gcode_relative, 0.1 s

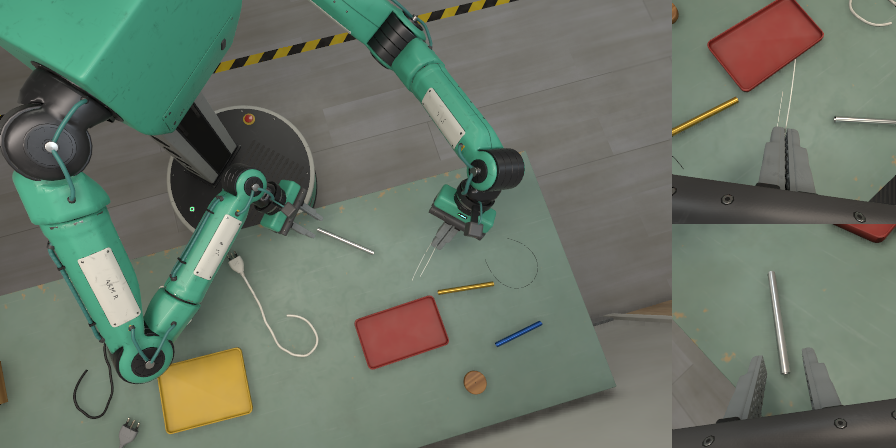R 432 -117 867, 68 6 -73, 9 -100 1, 34. L 691 -33 966, -1 -55 -84, -100 1 1, 1. Camera 566 -242 1824, -9 16 -98, 87 49 0

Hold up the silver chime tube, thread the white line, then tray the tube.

T2 G91 G1 X0.0 Y-0.6 Z0.1 A-0.1 B0.2 C0.1 S4.9
